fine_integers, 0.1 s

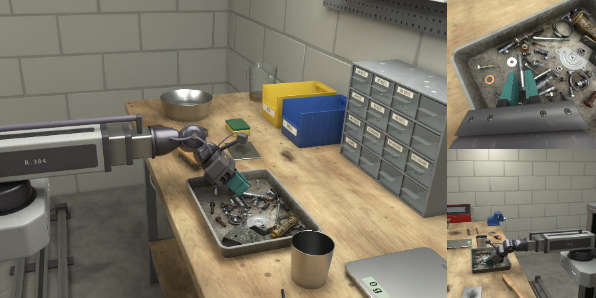R 633 -84 32, 64 -39 -66, -38 -91 17, 15. Base. Camera 233 -1078 621, 30 86 -41, 95 -32 2
63288,-8364,3236,25785,-4094,10854,1536,0,0,0

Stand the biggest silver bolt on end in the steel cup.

63290,-8364,3946,25781,-4087,10853,1263,0,0,0
